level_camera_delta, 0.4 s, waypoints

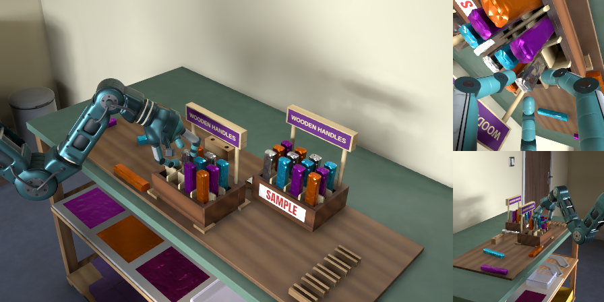R -96 671 1021, 36 87 35, -92 25 31, 41, tips 0 -29 152, 25 14 152, -25 15 153. Base. Camera 834, 1 55 84, 100 -2 0

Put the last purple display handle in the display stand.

R496478495501500499501t500500501i499500500m500500500 B500500500
